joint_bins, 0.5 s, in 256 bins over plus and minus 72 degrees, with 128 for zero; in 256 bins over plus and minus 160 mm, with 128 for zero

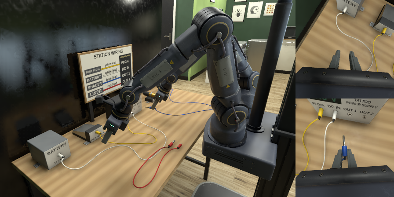R joints -59 56 -34 101 11 15 9, 499 68 912, 44 14 -89, 30 -95 0, 12. L joints 40 12 1 107 -18 21 -4, 427 511 975, 43 20 -88, 42 -91 0, 24. Torso joints 529. Base. Camera -54 914 1398, 53 -75 -39, -82 -57 -1

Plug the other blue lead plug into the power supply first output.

129 154 116 99 138 143 153 1 128 128 128 128 128 128 128 56 128 128 128 128
